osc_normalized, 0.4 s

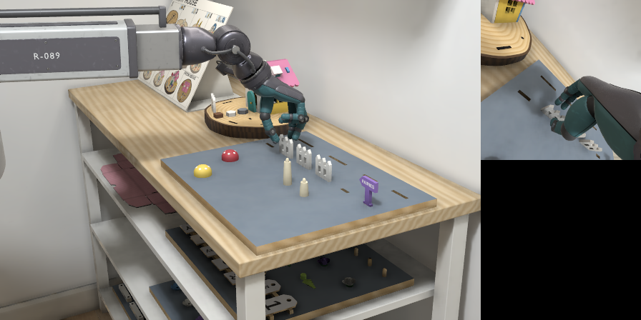R 684 -152 60, -1 -14 -99, 100 -3 0, 26, tips 15 27 122, 24 68 123, 6 68 122, -8 32 79, -18 32 70. Base. Camera 16 -1266 505, 42 83 -36, 89 -46 -3

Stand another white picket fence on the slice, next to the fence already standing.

[0.000, -0.005, -0.035, 0.000, 0.000, 0.000, 0.51, 0.000, 0.018, 0.000, 0.000, 0.000, 0.000, 0.000, -0.019, 0.000, 0.000, 0.000, 0.000, 0.000, 0.000, 0.000, 0.000, 0.000, 0.000]
